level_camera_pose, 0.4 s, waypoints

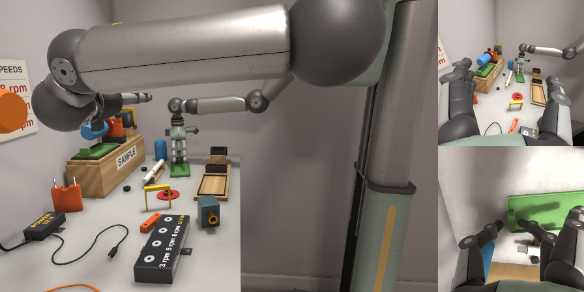R -188 379 1191, 1 100 0, 16 0 -99, 25, tips 0 -23 144, 23 99 132, 0 19 146, -23 101 130. L -238 58 601, -11 7 99, 99 -3 12, 126, tips 0 76 145, 23 -74 147, 0 -74 147, -23 -74 147. Base. Camera 1241, 0 27 96, 100 1 0
R453595548501600500516500401025t500500500i500500500m500500500r500500500 L440514400489507599599497512126t500500500i500500500m500500500r500500500 B500500500

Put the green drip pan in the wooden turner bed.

R453596548501600500516500401027t500499500i500503498m500502501r500502499
